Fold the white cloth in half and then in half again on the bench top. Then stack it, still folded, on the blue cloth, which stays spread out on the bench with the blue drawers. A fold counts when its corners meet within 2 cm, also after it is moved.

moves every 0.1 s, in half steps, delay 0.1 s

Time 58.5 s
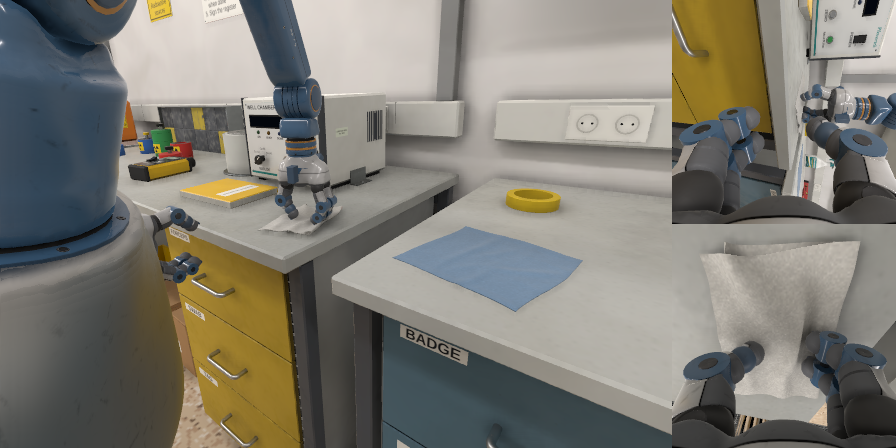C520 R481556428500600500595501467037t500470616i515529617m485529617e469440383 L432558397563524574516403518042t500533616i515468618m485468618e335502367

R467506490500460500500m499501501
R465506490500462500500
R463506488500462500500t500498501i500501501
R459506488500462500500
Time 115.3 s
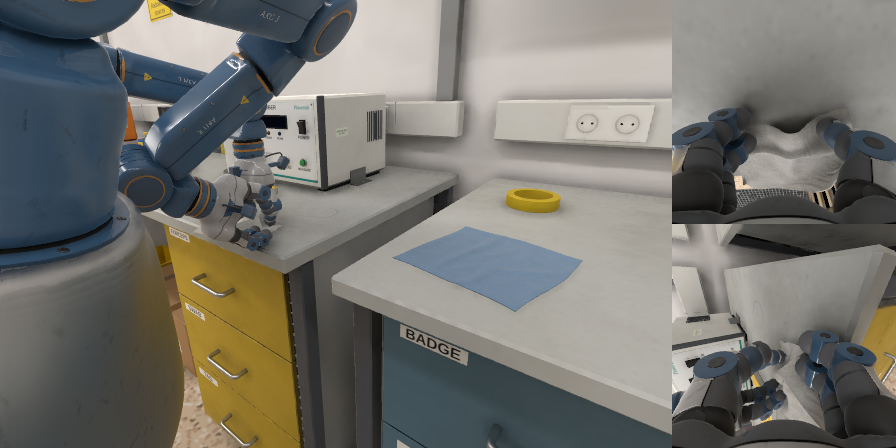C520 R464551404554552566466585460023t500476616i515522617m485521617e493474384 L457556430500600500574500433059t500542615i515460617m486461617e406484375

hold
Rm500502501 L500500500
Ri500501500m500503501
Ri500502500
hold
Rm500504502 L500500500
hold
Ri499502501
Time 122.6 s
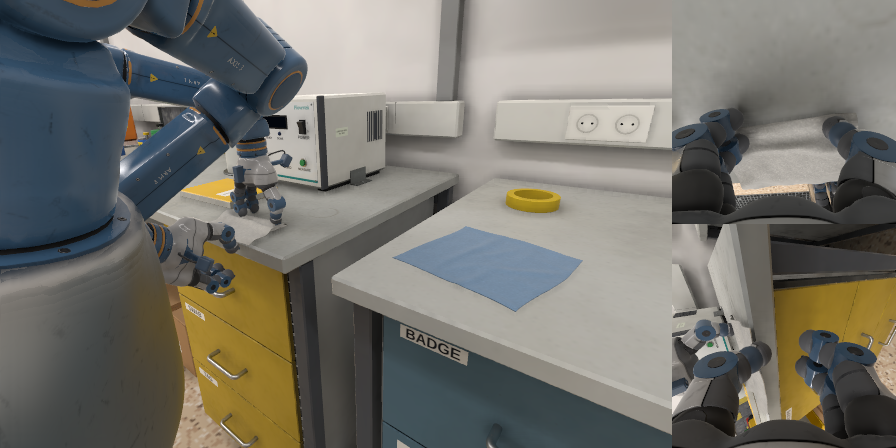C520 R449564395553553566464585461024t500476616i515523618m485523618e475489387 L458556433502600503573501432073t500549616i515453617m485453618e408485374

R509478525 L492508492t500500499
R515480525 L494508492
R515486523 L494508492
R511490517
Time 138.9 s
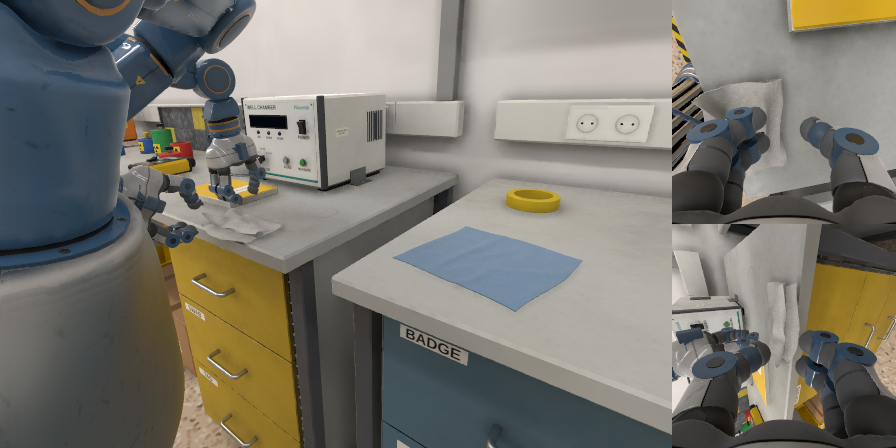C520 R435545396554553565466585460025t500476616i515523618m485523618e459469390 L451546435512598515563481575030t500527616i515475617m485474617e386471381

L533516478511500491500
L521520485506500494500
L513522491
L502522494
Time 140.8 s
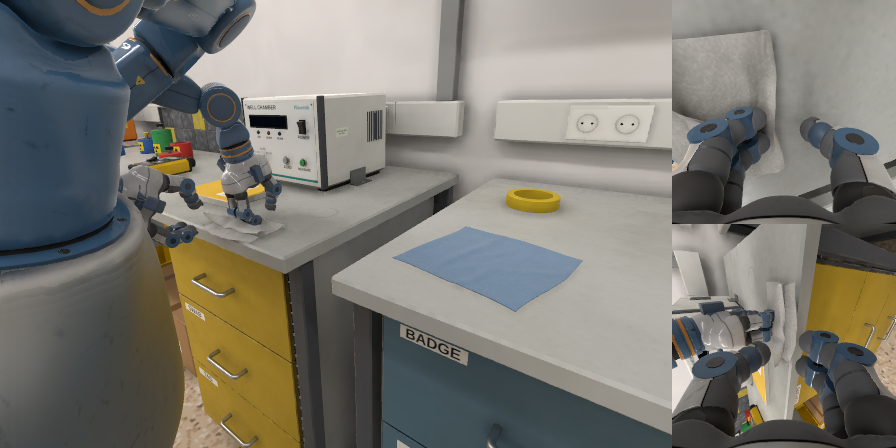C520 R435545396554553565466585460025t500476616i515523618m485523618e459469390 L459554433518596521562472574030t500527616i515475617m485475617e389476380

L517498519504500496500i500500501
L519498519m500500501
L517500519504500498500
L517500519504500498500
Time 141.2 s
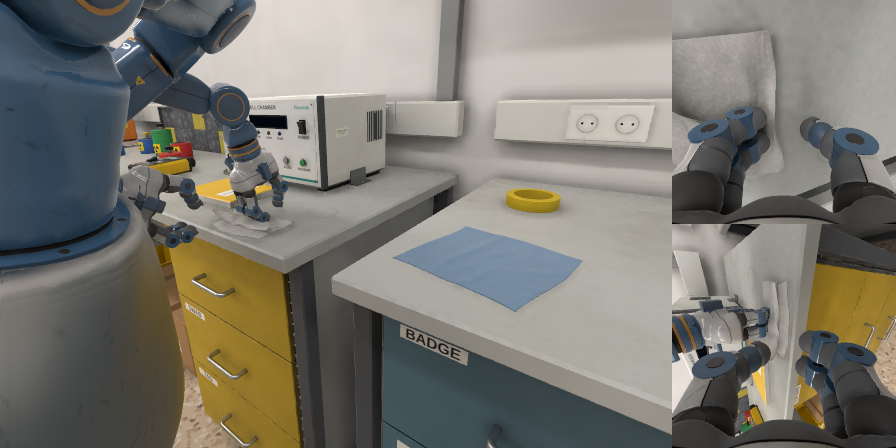C520 R435545396554553565466585460025t500476616i515523618m485523618e459469390 L462554437520595524561469573030t500527616i515475617m485475617e393479379

L515500517504500498500i500499500
L513500515502500498500m500499500
L509500511502500498500
L506500508502500498500
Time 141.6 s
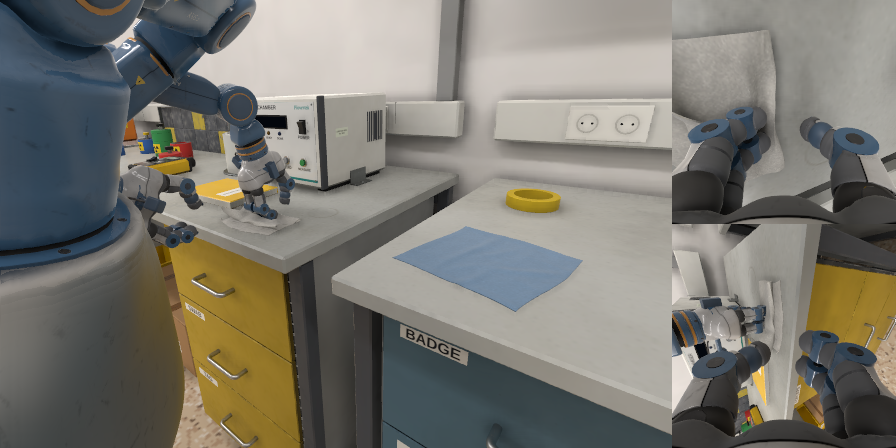C520 R435545396554553565466585460025t500476616i515523618m485523618e459469390 L465554440521594525561467572030t500527616i515475617m485475617e398481378

hold
Li501499500
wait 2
R518496499484480499500t500494500i500506500m500506500 L500494498
R536492498468460498500t500489500i500511500m500511500 L500486498t500503500i500496500m500496500
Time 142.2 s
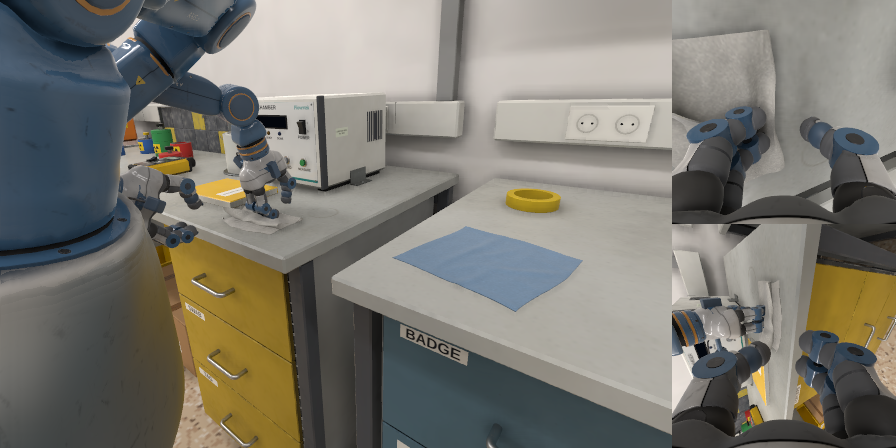C520 R435545396553554565467584458025t500476616i515523618m485523618e462467390 L466554441522594526561467572030t500527616i516474617m485475617e398481378

R550488499462452498500t500488500i500512500m500512500 L502476500t500508500i500491500m500491500
R556488497462450498500 L500472500t500514500i500487500m500486500
R562486498462450498500 L494476498t500513500i500488500m500487500
R570486500460452496500 L488482493498500502500m500491500
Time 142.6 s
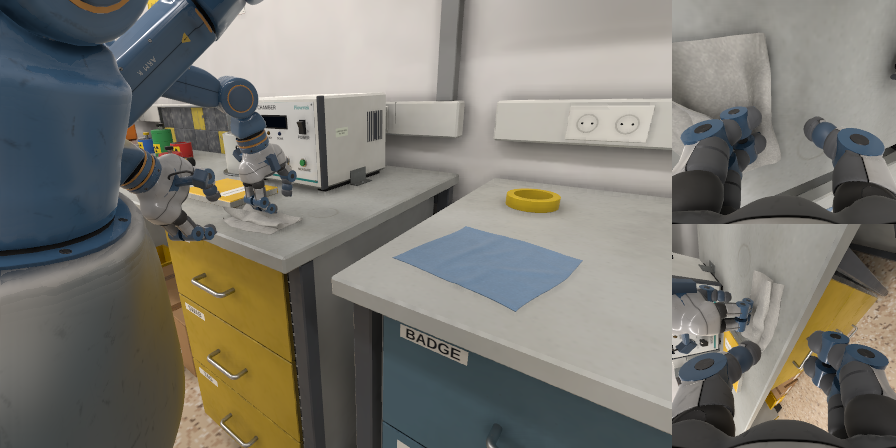C520 R447543396531571563490568428047t500464616i515534618m485533618e484448382 L465549441522594526561467572046t500535616i516466617m485466618e396477379

R576486506460452496500 L482484491494500506500
R576486510462452498500 L481486489492500508500
R575486514462450498500 L476486491489500509500
R569486520462452498500 L473486488489500509500
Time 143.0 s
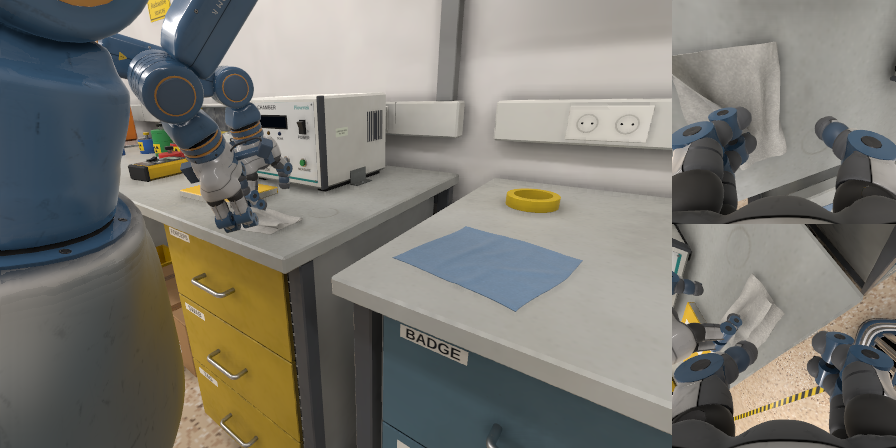C520 R463540398513587548521545413050t500463616i515535618m485535618e500427363 L462546439518596521562472574059t500542616i516460617m485460618e395475379

R551488521470462498500 L476490491492500508500
R533492518478472501500e471464486 L480494493494500506500
R527496516482478499500 L484496493494500504500
R527494516484478499500 L484496493494500504500
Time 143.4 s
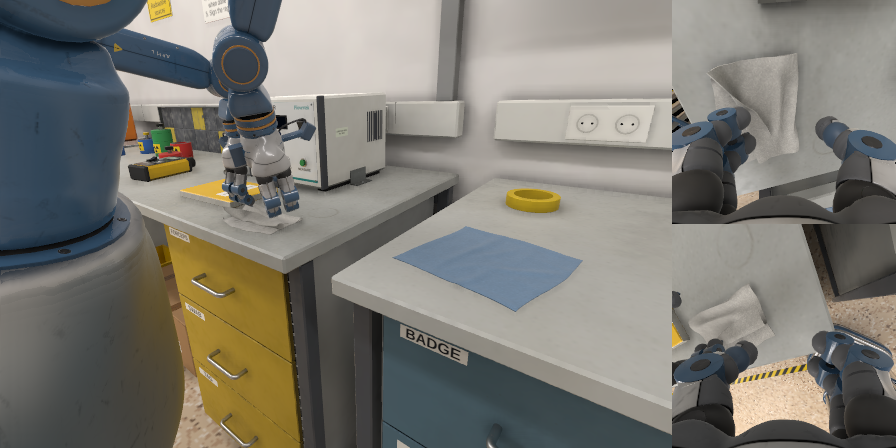C520 R474538402504595531544526414050t500463616i515535618m485535618e495418358 L457544437512598515563480575060t500542616i516460617m485460618e393473379

R529494516484478499500e494496500 L484496493496500504500
R529494520484478497500e524512495 L484496493496500504500
R529496518482476499500e546526495 L482498491494500506500
R529496516482476499500e552534495 L482500491494500506500
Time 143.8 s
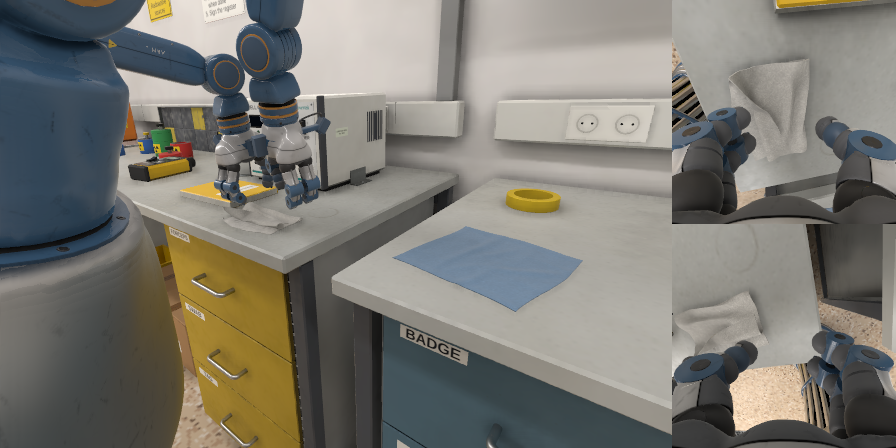C520 R480537407502598520558515420050t500463616i515535618m485535618e499419357 L453544436510599511564485576060t500542616i516460617m485460618e391472380

R533494520482476499500e550538497 L482500493494500506500
R544492529478472499500e546544505 L476504491492500508500
R556490535476470499500 L473508488492500508500
R560492538484480499500 L475516489489500509500
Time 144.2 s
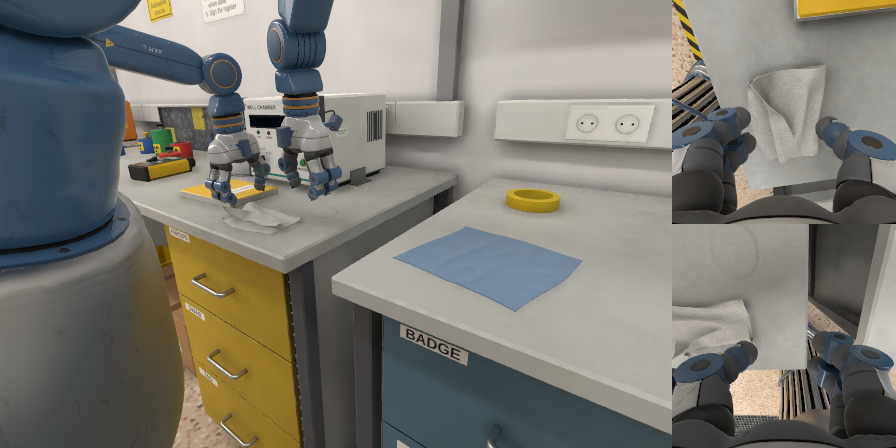C520 R489535412500600504572503431050t500463616i515535618m485535618e508428358 L449544434505600506564492576060t500542616i516460617m485460618e390472380

R558492533494492500500 L480520493487500509500
R550492529 L488522495487500509500
R543492526 L494520496489500509500
R535494522 L498518496494500508500
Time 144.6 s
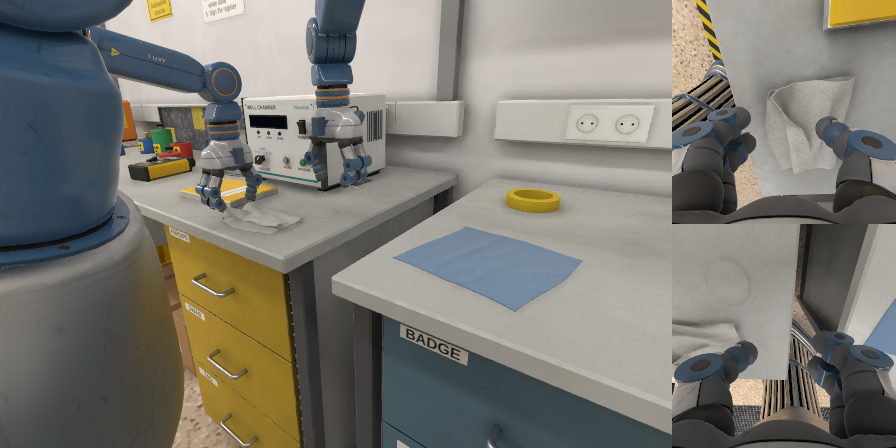C520 R501534420500600499576500436050t500463616i515535618m485535618e512433359 L445549432498600497564504577060t500542616i516460617m485460618e396477379

R527496518 L500516498
R516498509
hold
hold
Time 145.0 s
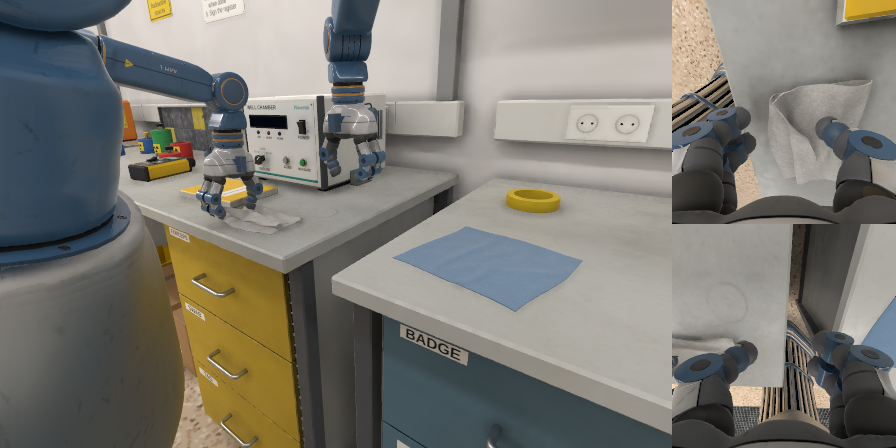C520 R506533423500600499576500436050t500463616i515535618m485535618e513435359 L445552432496600495564507576060t500542616i516460617m485460618e398479378

L500500500
hold
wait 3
L500498498
hold
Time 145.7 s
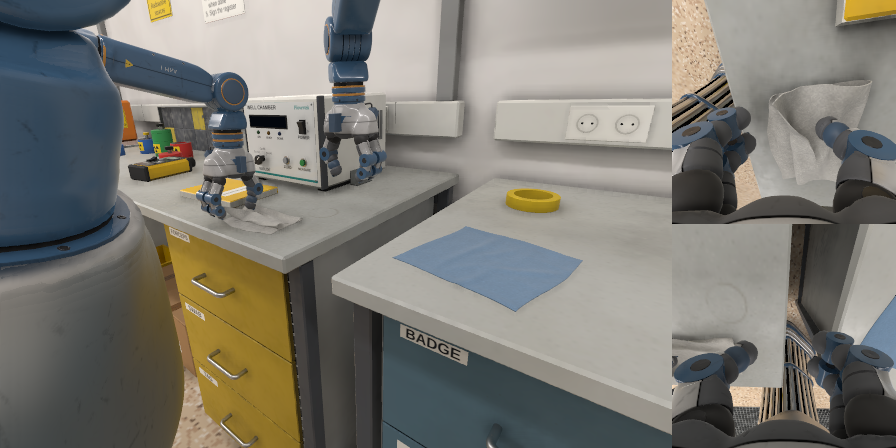C520 R506533423500600500576500436050t500463616i515535618m485535618e513435359 L445552432496600495564507576060t500542616i516460617m485460618e398479378

L498498498
hold
hold
hold
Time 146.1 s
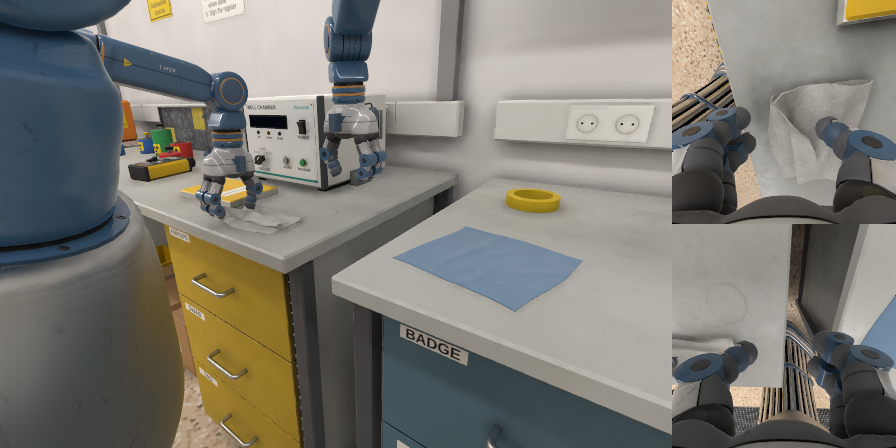C520 R506533423500600500576500436050t500463616i515535618m485535618e513435359 L445551432496600495564507576060t500542616i516460617m485460618e397479378

L494506494
L489512487
L487514483498500502500
L491510479496500504500
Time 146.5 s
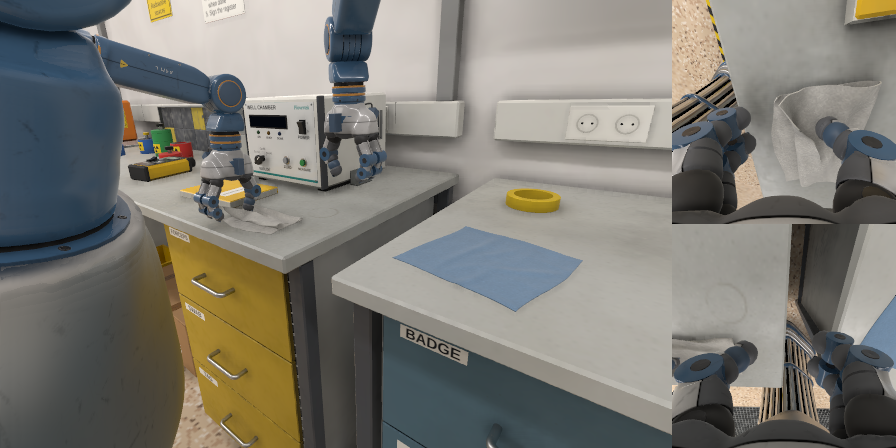C520 R506533423500600500576500436050t500463616i515535618m485535618e513435359 L443553430495600495564507576060t500542616i516460617m485460618e394479379

L497504476
L504500472496500502500
L510500473
L517502475
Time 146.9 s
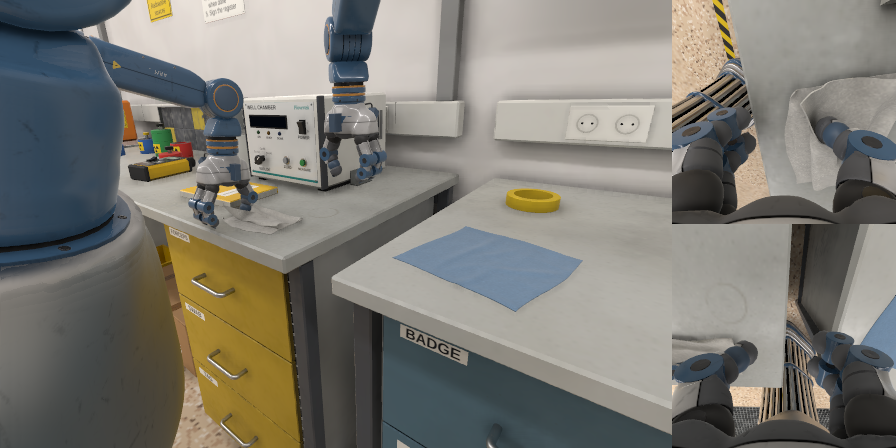C520 R506533423500600500576500436050t500463616i515535618m485535618e513435359 L443554425493599492564510576060t500542616i516460617m485460618e392478380

L525500475
L527500476
L529500476
L531500476
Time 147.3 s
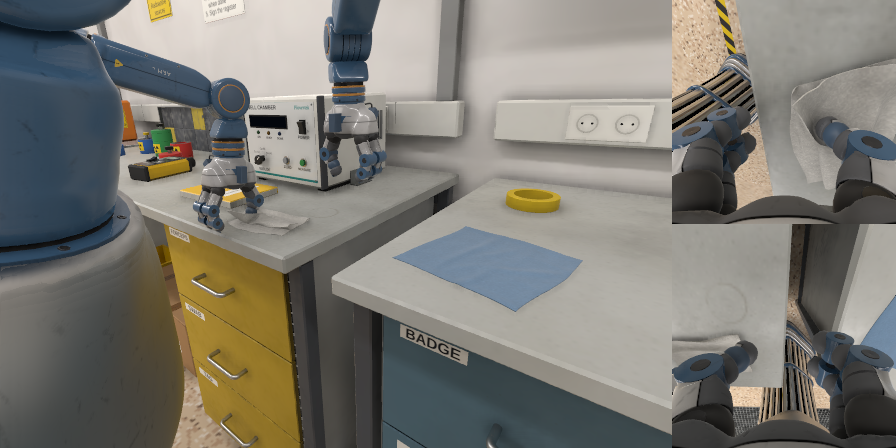C520 R506533423500600500576500436050t500463616i515535618m485535618e513435359 L448555420493599492564510576060t500542616i516460617m485460618e394477379

L533500476
L533500476
L529500478
L523498481
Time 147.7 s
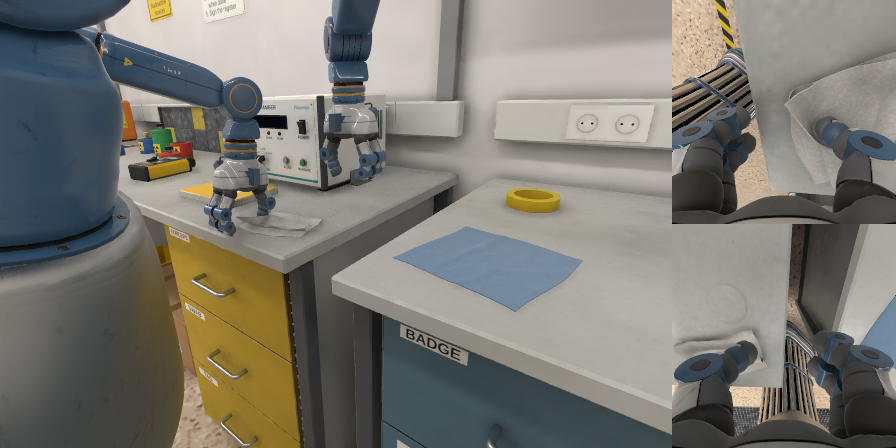C520 R506533423500600500576500436050t500463616i515535618m485535618e513435359 L455555415493599492564510576060t500542616i516460617m485460618e398477378

L515500489
hold
hold
hold
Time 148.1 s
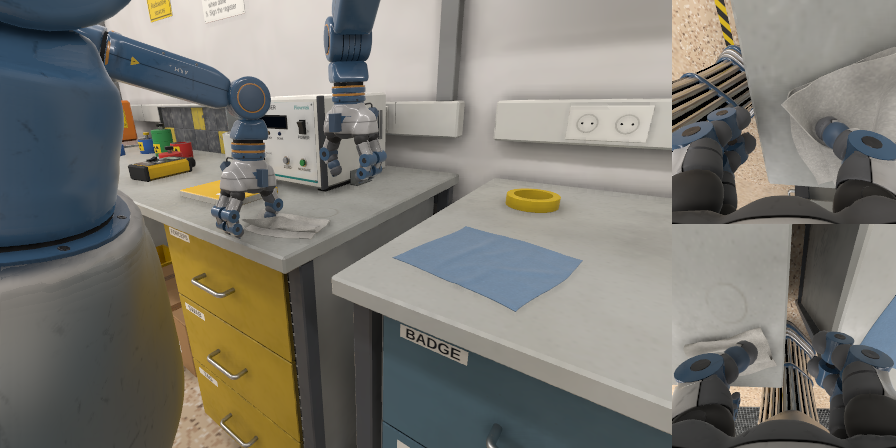C520 R506533423500600500576500436050t500463616i515535618m485535618e513435359 L458555413494599492564510576060t500542616i516460617m485460618e400477377

hold
R490504503498468508500t500502500i500497500m500496500
R479510509497438516500t500505500i500495500m500494500
R473514512497428520500i500495500
R469516514495426520500t500505500i500495500m500494500
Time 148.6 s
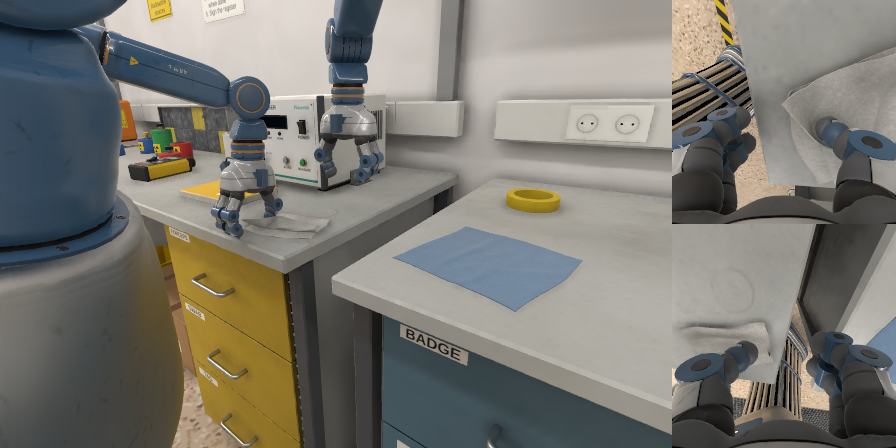C520 R503534424493600497592505461045t500465616i515533618m485532618e516441360 L458555413494599492564510576060t500542616i516460617m485460618e400477378

R463520514495426518500t500505500i500494500m500494500
R459522514495426518500t500504500i500494500m500494500
R457522516495426520500t500504501i500494500m500494500 Lt500501500
R459524514495426520500t500505500i500494499m500494499
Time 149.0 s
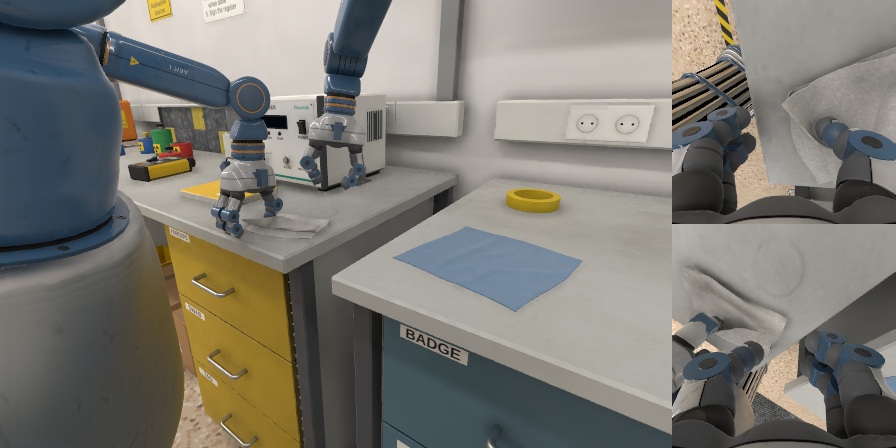C520 R495539427484598486597518515034t500470616i515527618m485526618e515454367 L458555413494599492564510576060t500542616i516460617m485460618e399477378

R459526510497426520500t500505500i500494499m500494499
R459528508497426520500t500506500i500494500m500494500
R466532500497426518500t500505500m500495500
R470532494495426518500t500505500i500495500m500495500
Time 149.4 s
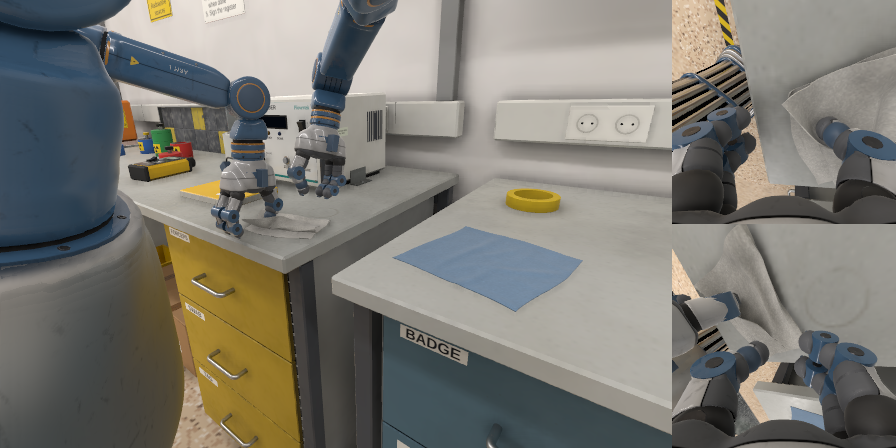C520 R486545429481594472571533562023t500476616i515521617m485521618e509466374 L458555413494599492564510576060t500542616i516460617m485460618e400477378

R479530489495434516500t500505500i500495500m500494500
R485528487497446514500t500505500i500494500m500494500
R491524487500468508500t500505500i500495500m500494501
R494520492500488502500t500506500i500494501
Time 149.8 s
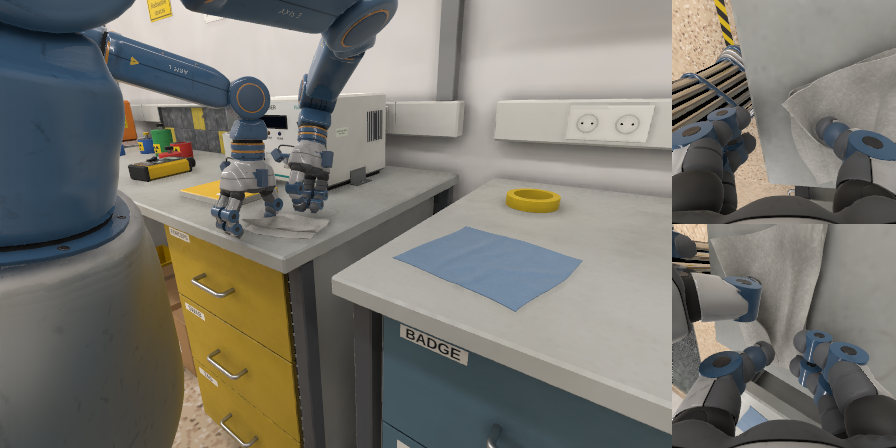C520 R482552427486591462533541585013t500481616i515517618m485515618e504473378 L458555413494599492564510576060t500542616i516460617m485460618e400477378

R498516494t500502499i500498499m500498499
R500512498t500504498i500496498m500495499
Rt500501499i500498499m500498499
Rt500503499i500497499m500497499
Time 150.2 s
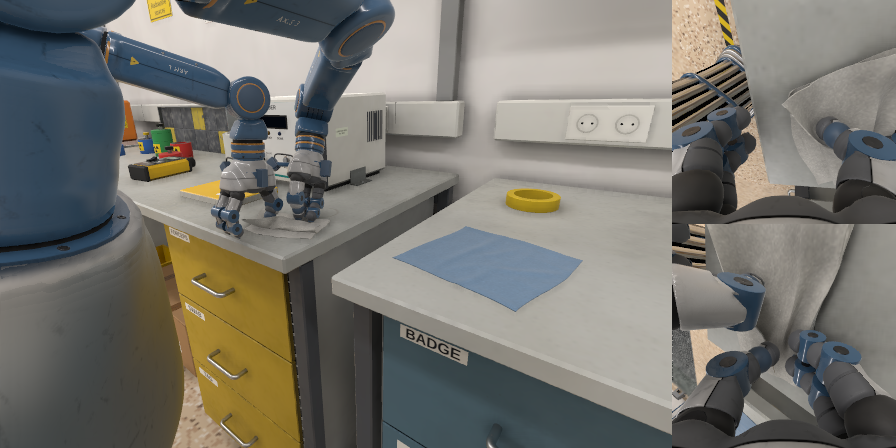C520 R481555426486591461531541586004t500485615i515512617m485511618e504475378 L458555413494599492564510576060t500542616i516460617m485460618e400477378

Rt500504498i500496499m500496498
Rt500505498i500495498m500496498 Lt500499500
Rt500504498
hold
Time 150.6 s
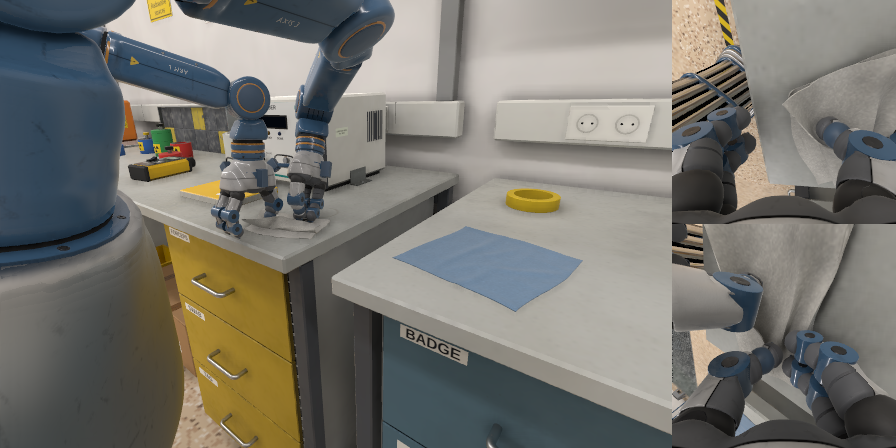C520 R482555426486591461531541586000t500489614i515509616m485508617e504475378 L458555413494599492564510576060t500542616i516460617m485460618e400477378

hold
R498504500t500496503i500503503m500504503
R498508500t500496503i500504503
R500506498i500504503
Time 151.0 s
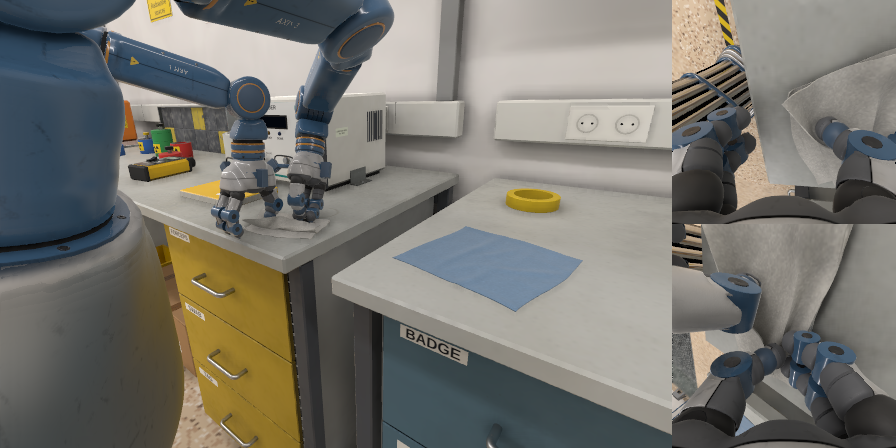C520 R481556426486591461531541586000t500488615i515509617m485508617e504475378 L458555413494599492564510576059t500542616i516460617m485460618e400477378

Rm500504502 Lt500501500
Ri500504503
Rm500505502
hold
Ri500505502m499506502 L498498496
Ri500506502 L497498490502500502500
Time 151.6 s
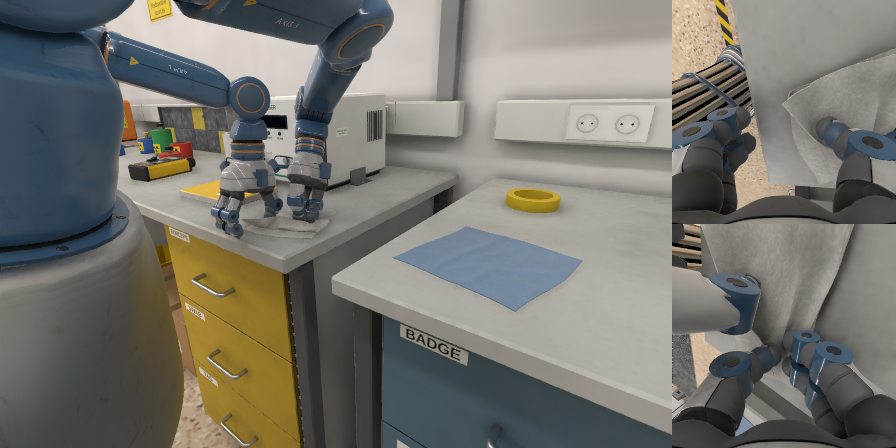C520 R481555426486591462531541586000t500486616i515508618m485509618e504475378 L458555413494599492564510576060t500542616i516460617m485460618e399477378

Ri500507503m499506503 L495498484
Rm499506503 L495498480500500500500
Ri500507503m499506503 L495498478
Ri500507503m499507503 L495500480
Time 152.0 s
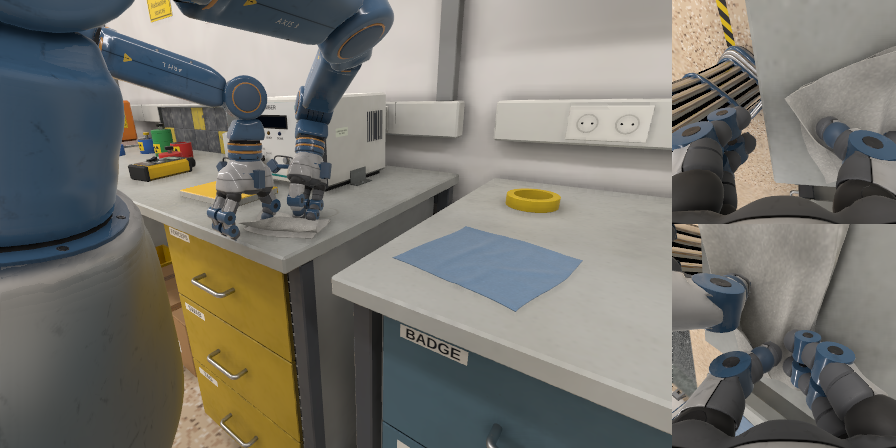C520 R481555426486591462531541586001t500486616i515510618m485510618e504475378 L457554409493599492564510576060t500542616i516460617m485460618e396475379

L497500484
Ri500508503 L501500488
L502500494
Rm500507503
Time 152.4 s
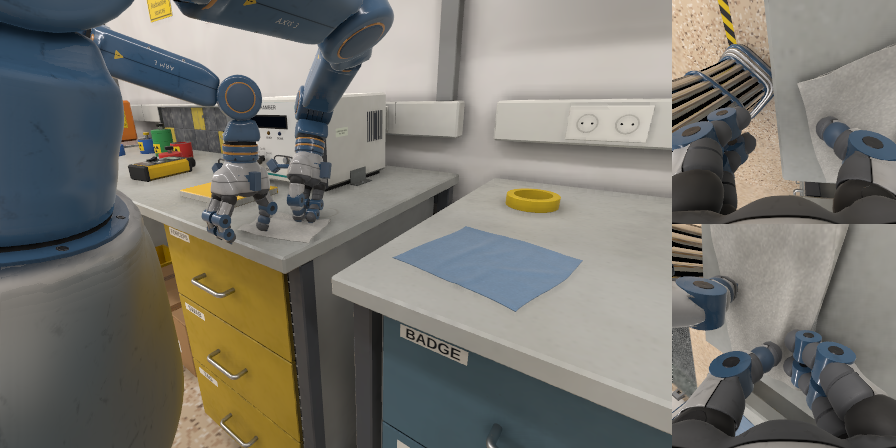C520 R481555426486591461531541586001t500486616i515510618m485511618e504475378 L456554406493599492564510576060t500542616i516460617m485460618e395474379

Ri501508504m500507504
L500500500
hold
Rm499508503 L500492500
